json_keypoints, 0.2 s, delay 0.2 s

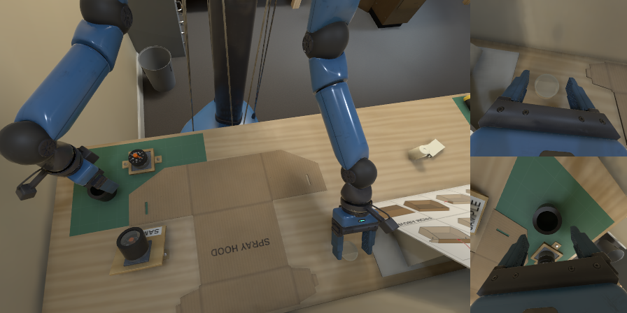R 552 -235 76, 0 0 -100, -35 -94 0, 84. L 602 467 38, 74 26 -61, 33 -94 0, 74. Base. Camera 645 125 649, -37 -2 -93, -18 98 5
{"right": {"points": [552.2, -235.5, 195.5, 570.0, -186.4, 75.6, 533.6, -283.8, 75.4]}, "left": {"points": [512.5, 435.2, 111.2, 617.3, 422.1, 37.3, 586.5, 511.0, 37.7]}, "base": [0.0, 0.0, 0.000]}

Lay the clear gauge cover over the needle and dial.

{"right": {"points": [551.8, -235.5, 195.5, 569.6, -186.5, 75.5, 533.3, -283.9, 75.4]}, "left": {"points": [516.2, 436.7, 97.9, 620.9, 423.7, 23.8, 590.1, 512.5, 24.3]}, "base": [0.0, 0.1, 0.000]}
